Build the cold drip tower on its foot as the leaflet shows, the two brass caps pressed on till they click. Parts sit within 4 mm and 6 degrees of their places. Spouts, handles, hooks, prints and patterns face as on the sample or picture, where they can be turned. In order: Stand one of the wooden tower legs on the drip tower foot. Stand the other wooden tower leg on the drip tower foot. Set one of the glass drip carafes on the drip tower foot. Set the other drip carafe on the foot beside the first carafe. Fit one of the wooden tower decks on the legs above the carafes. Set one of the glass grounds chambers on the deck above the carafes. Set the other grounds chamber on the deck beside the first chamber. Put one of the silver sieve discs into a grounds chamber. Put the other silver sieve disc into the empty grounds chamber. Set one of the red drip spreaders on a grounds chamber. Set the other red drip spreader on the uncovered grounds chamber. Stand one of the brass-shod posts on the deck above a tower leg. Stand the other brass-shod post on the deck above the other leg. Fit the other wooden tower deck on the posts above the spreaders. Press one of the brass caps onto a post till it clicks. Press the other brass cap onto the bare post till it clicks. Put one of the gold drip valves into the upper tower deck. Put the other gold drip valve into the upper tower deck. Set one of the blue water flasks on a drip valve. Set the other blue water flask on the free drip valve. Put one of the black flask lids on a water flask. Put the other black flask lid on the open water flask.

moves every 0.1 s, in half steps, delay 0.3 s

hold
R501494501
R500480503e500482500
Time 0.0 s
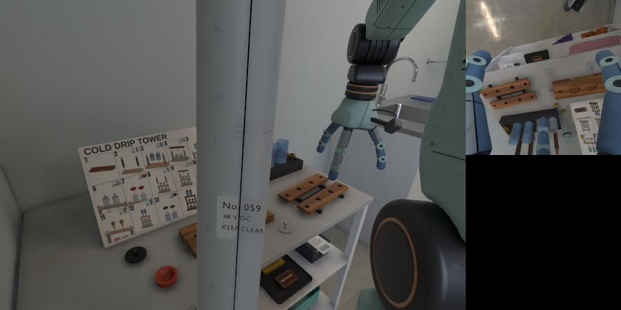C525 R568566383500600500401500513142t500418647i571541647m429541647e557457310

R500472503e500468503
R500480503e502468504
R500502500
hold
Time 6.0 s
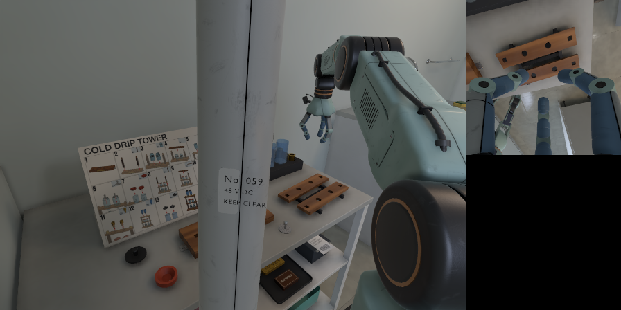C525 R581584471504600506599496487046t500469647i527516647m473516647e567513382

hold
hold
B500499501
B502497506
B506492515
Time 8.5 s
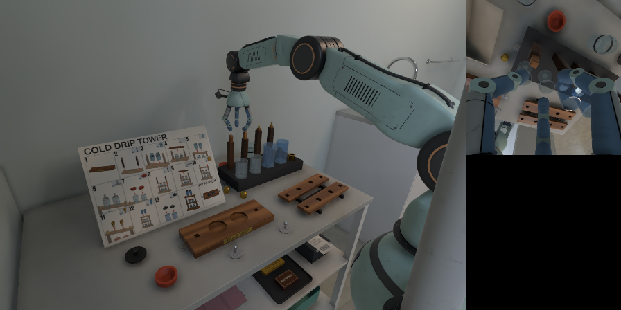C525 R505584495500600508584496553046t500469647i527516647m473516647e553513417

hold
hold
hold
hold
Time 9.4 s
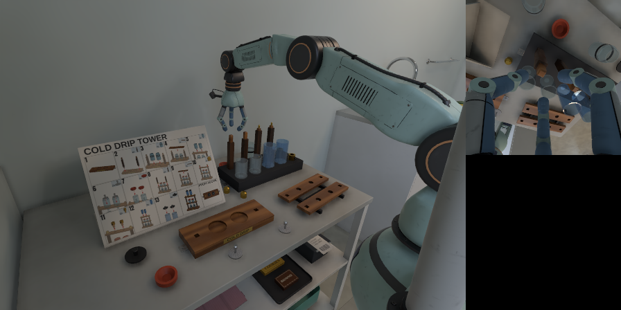C525 R502584495500600508583496556046t500469647i527516647m473516647e551513419

R497554500499500501500
R499564501
R500566500
R500564500
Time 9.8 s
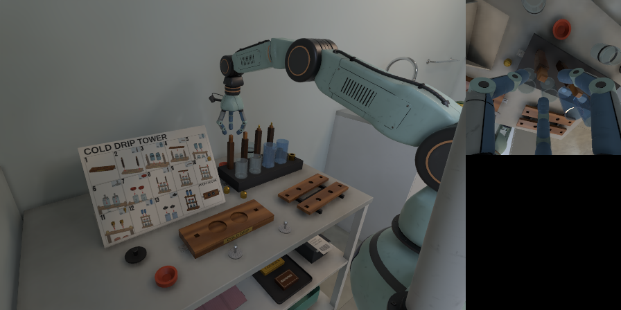C525 R501589495500600507583496556046t500469647i527516647m473516647e551514419

R500564500t500506500i496498500m504498500
R500558500
R500550500t500506500i496498500m504498500
R500538500t500506500i496497500m504497500
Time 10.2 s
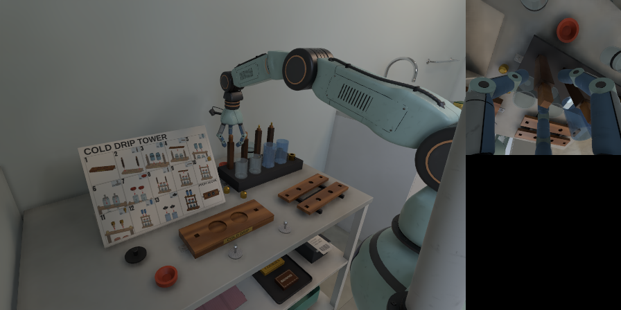C525 R501603495499600507583497556046t500469647i527516647m473516647e550520421

R500524500t500506500i496497500m504497500
R500512500t500506500i496497500m504497500
Rt500506500i496498500m504498500
Rt500506500i496498500m504498500
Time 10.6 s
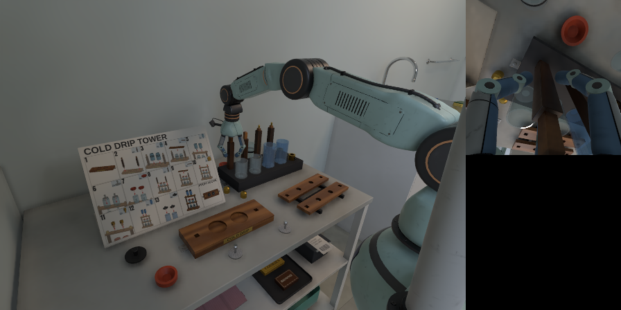C525 R501614495499600507583497556035t500476647i523513647m477513647e549526422

Rt500506500i496498500m504498500
Rt500501500i499500500m505498500
Rt500504498i495497498m505497498
Rt500508495i488493494m511494494
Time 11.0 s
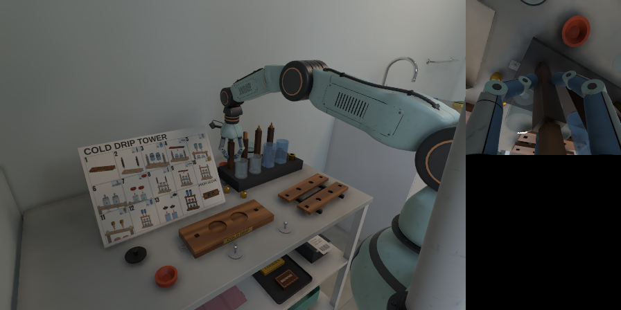C525 R501615495499600507583497556023t500483647i519511647m482510647e549527422

Rt500512494i483491491m515492491
R500498500t500509496i486493493m512494494
R500486500
R500472500
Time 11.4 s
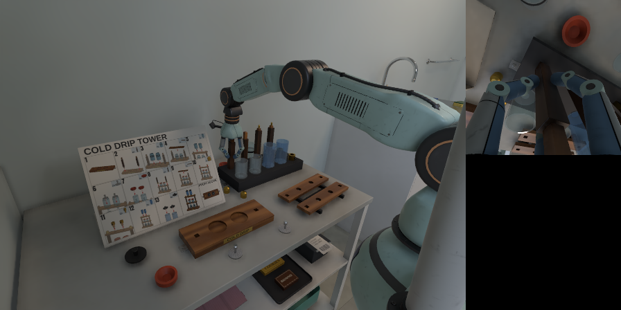C525 R501615495499600507583497556019t500486646i518510647m484509647e549527422

R498456496t500508496m512495494
R495442487
R491436466
R486436442i485493492m513495493
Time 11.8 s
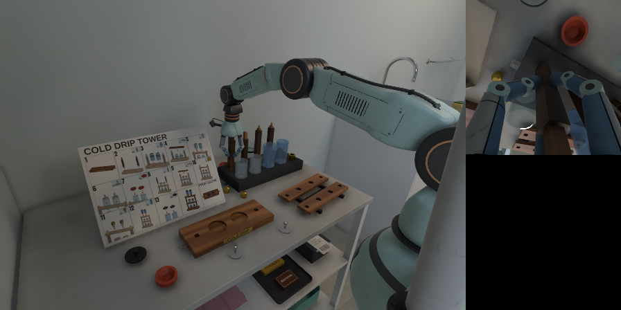C525 R501612495499600507583497556017t500487646i517509646m484508646e549525422

R488446422t500509495i484493491m514494492
R494458408t500511494i482492490m516493491
R506476401m517493491
R518494398497498500500
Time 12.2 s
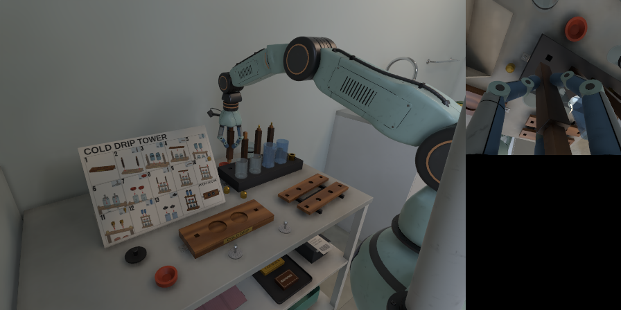C525 R499600488499600507583497556017t500487646i517509646m484508646e549510417

R532510403i482492490
R542522410
R551530413
R553532415
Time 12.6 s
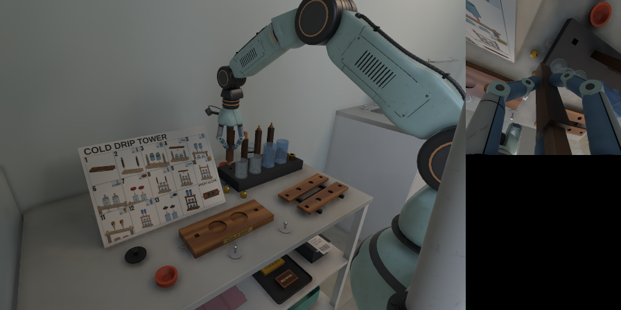C525 R500594467498600507582497556017t500487646i517509646m484508646e552490404

R556534418
R559534418
R554536427
R544538440496500499500i481492490m518494491
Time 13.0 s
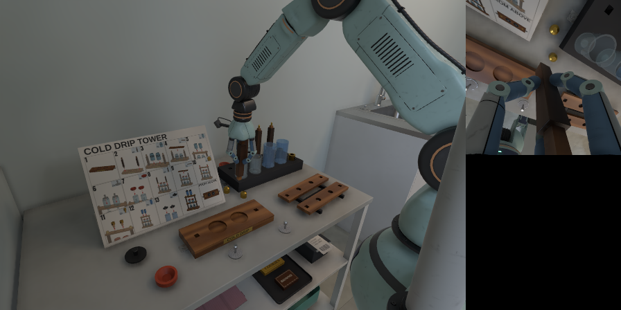C525 R511600448498600507582498557017t500487645i517509646m484508646e556479396

R529534458
R518526476
R507514490
hold
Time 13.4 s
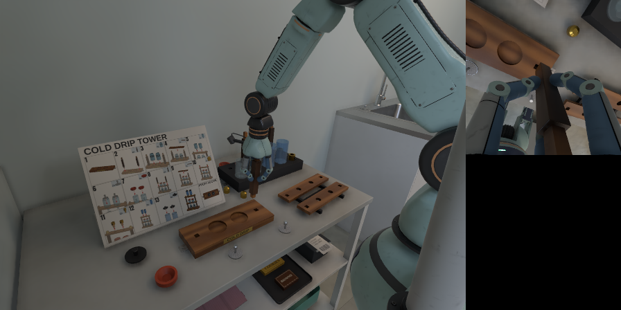C525 R522608432499600506582498557017t500487645i517509646m484509646e559475392

R500500500
hold
hold
R499508499503502497500
R494518497507504496500
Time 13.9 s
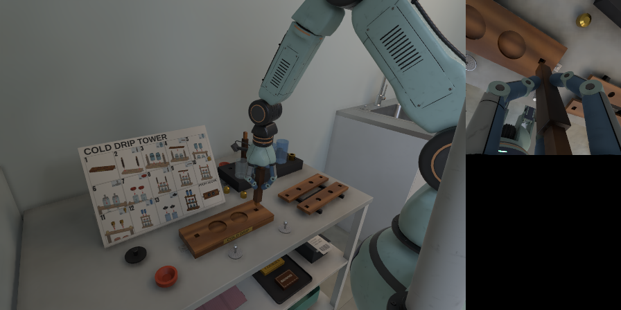C525 R524611429499600505582498557017t500488645i517509646m484509646e558475392

R493522496
R496522496503502497500
R499520499
R500522500t500510495i480493489m519494490
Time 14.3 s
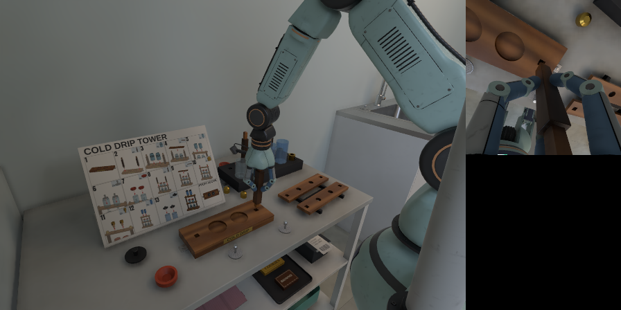C525 R524614428501600508583495555017t500488645i517509646m484509646e556477393

R501520501
R501524501
R500530500
R500532500
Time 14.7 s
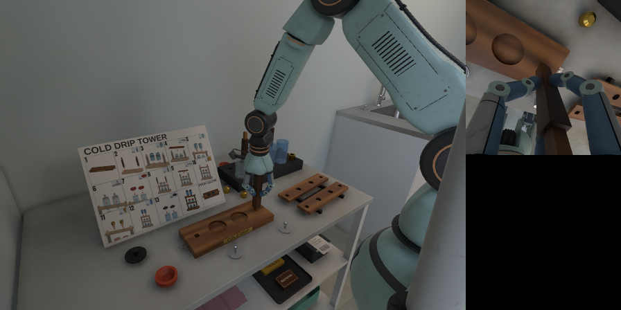C525 R523618428502600509584494555016t500488645i517509646m485509645e554479394

R501530501t500508496i480493490m518494491
R501528501
Rt500511495i483491492m515491492
hold
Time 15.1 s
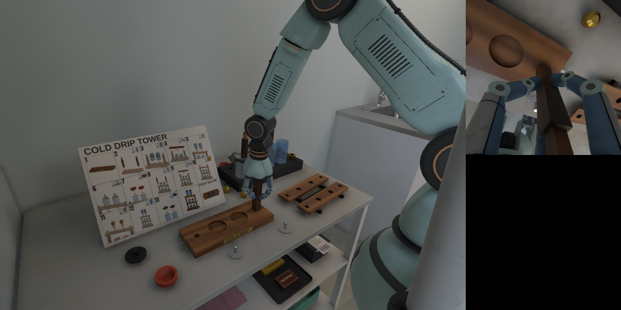C525 R523621428502600509584494555016t500488645i517509646m485509645e552482395

R501524501
hold
R501522501
R501512501
R501502501500500500500t500507496i487494493m512494494
R501496501t500502499i495498498m504498498
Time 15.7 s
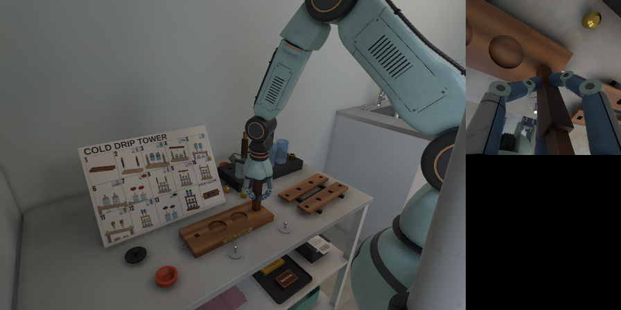C525 R523621428501600509584494555015t500489645i517508646m484508645e552482396

R500494500t500499500i501500500m499501500
Rt500497500i503502500m497502500
Rt500495500i504503500m496503500
Rt500486501i508507500m491507501
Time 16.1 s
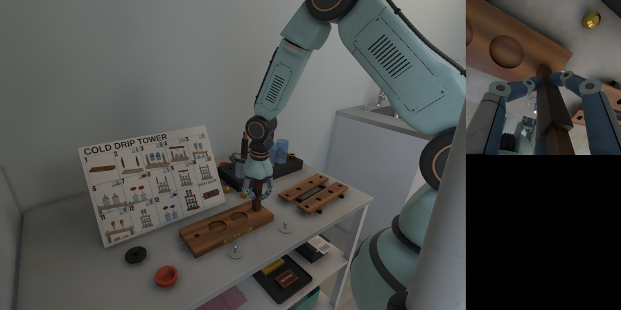C525 R523621428501600509584494555016t500489645i517508646m484507645e553481395

Ri505505500m493506501
Ri502503500m497503501
hold
R500492500t500498500
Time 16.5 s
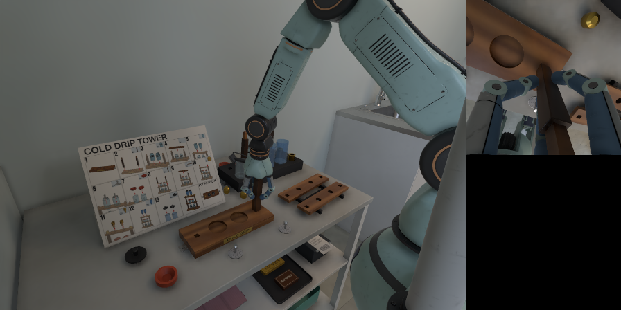C525 R523620428501600509584494555027t500482645i522510646m479510646e553481395

R500478500
R501462499
R501448499
R500442500
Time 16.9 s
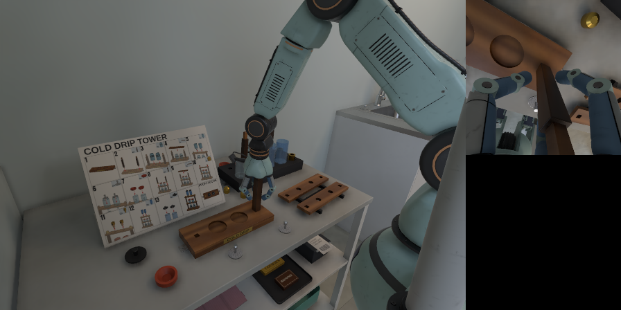C525 R523620428501600509584494555038t500473646i524514646m476514646e553481395

R499440501
R499438501
R500438500
R499436504
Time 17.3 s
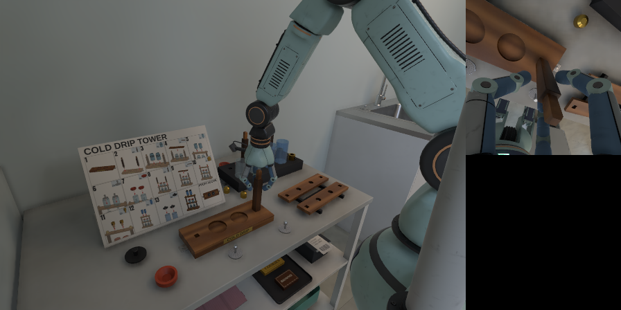C525 R523609428501600509584494555039t500472646i524513646m476513646e558474390

R499436513
R498436534
R494438561499500501500
R493444582
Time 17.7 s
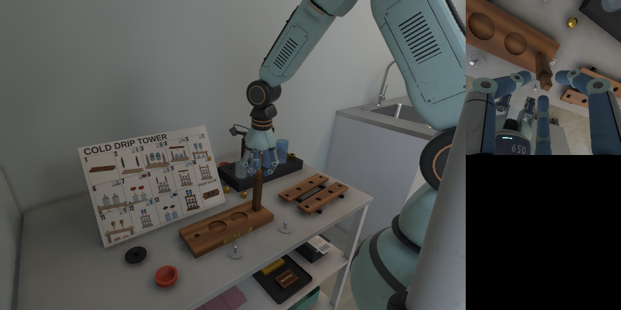C525 R523596428501600509584494555039t500472646i524513646m476513646e564467384

R492454595499498501500
R491462605t500497500i503502500m497502500
R491472605499500501500
R491480605
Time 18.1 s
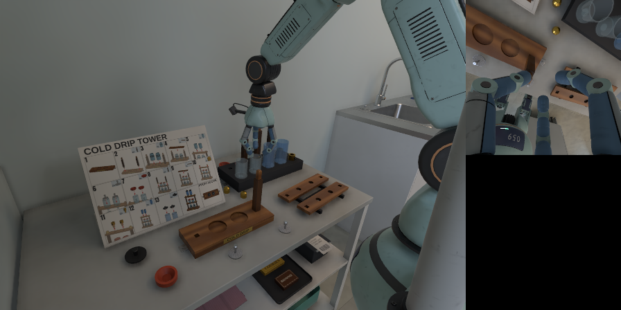C525 R522582440500600509584495555039t500472646i524513646m476513646e568466384

R491488608501500501500
R491496611501500501500
R492504609500500503500
R492510609500498503500
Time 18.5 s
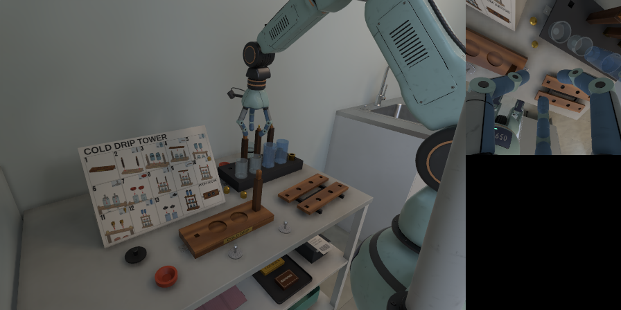C525 R520575463499600507583497555044t500470646i526515646m474515647e566473395

R491518608
R491530599500500503500
R493542582
R496554557
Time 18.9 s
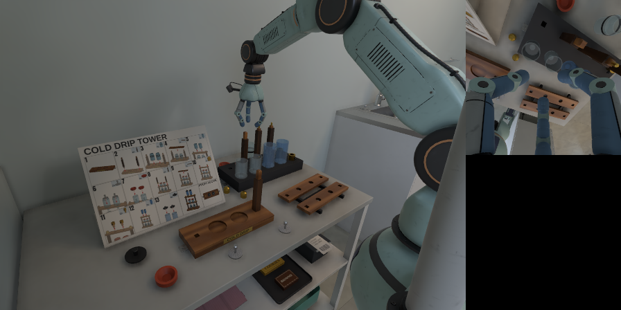C525 R518575486498600506583499556045t500469646i527515646m473515647e562489411

R496566530503500503500
R499576513
R499588504
R499586501
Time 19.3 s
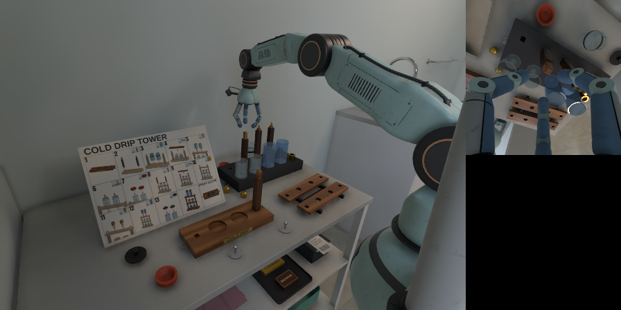C525 R517584504497600505583500556045t500469646i527515646m473515647e559513424

R500578500
R500560500
R500544500
R500526500
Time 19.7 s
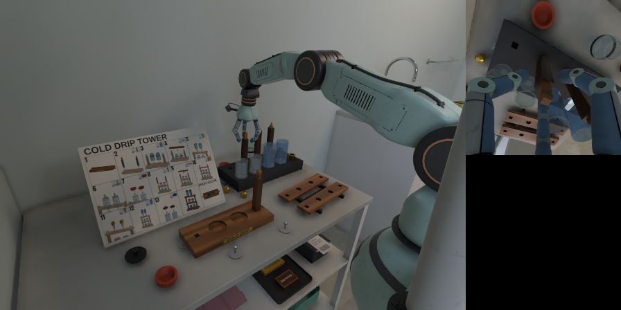C525 R516602505496600506583500556045t500469646i527515646m473515647e559522427

R500512500
hold
hold
hold
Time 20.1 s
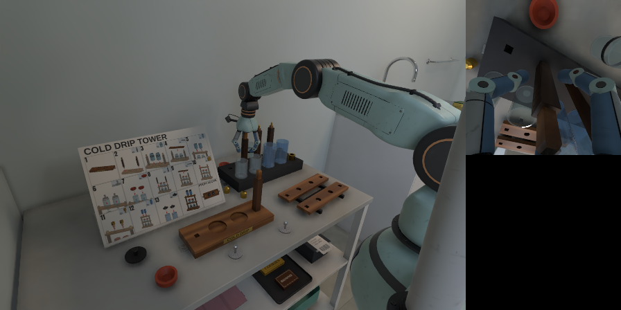C525 R516612505496600506583500556045t500469646i527515646m473515647e558526427

R500504500t500504500i496498500m504498500
R500510500
R500512500500498500500m504498500
R500510500t500504500i496498500m504498500
R500506500t500504500i496498500m504498500
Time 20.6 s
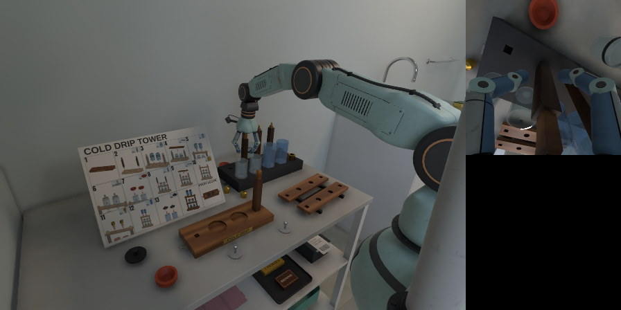C525 R516613505496600506583500556044t500470646i526515646m474515647e558527428

Rm504498500
Rt500504500i496498500m504497500
Rt500504500i496498500m504497500
Ri496498500m504497500
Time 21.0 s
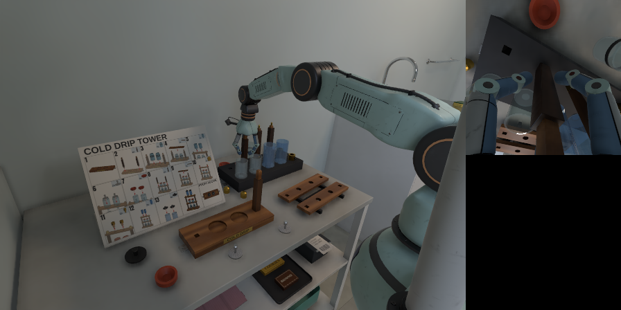C525 R516615505496600506582500557033t500475646i521513646m479512647e558528428

Rt500504500i499499500m505498500
Rt500504501i501500500m500501500
hold
R500498500t500501499i496498498m505498498
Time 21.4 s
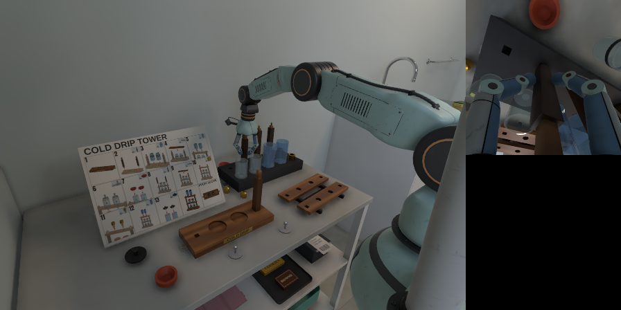C525 R516615505496600506582500557025t500480646i518511647m482509647e558528428

R500488500t500505497i488494495m512493495
R499472499t500510494i483491492m518489491
R496452496t500512494i481490491m519490490
R493438490i482492491
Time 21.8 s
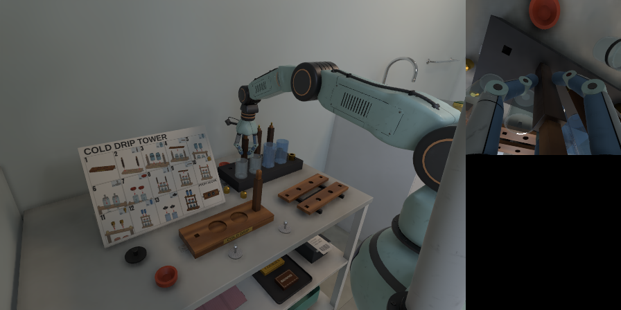C525 R516615505496600506582500557023t500483647i519511647m483510647e558528428

R481428474
R468424455
R459430439
R455444426
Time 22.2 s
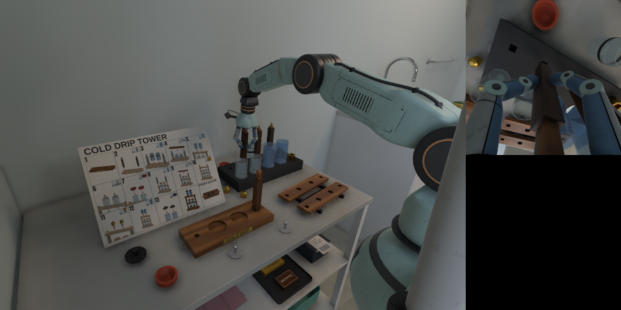C525 R516606504495600506582500557018t500484645i517508646m485507646e558522426

R454458415499500499500
R459472410
R461488405
R464500402
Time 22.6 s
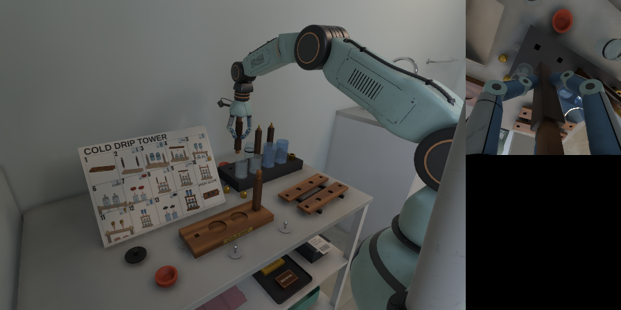C525 R507591492495600507582500557018t500484645i517508646m485507646e555505418

R467508402499498499500m519493490
R470514402
R472520402
R474522403
